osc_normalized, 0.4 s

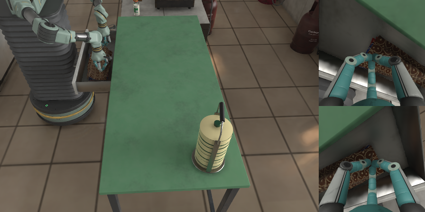R 475 -369 764, 1 -4 -100, -87 -49 1, 1, tips 0 -11 144, 5 4 143, -6 5 143. L 479 -90 775, -4 5 -100, 86 -51 -5, 0, tips 0 7 145, 5 -2 144, -9 -6 144. Base. Camera 767 -1699 1847, 5 67 -74, 100 -6 1

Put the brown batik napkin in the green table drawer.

[-0.092, 0.002, -0.054, 0.006, 0.060, 0.000, 1.00, 0.000, 0.000, 0.000, 0.000, 0.000, 0.000, 0.000, 0.000, 0.000, -0.122, 0.001, -0.069, 0.004, 0.031, 0.000, 1.00, 0.000, 0.000, 0.000, 0.000, 0.000, 0.000, 0.000, 0.000, 0.000, 0.000, 0.000, 0.000]
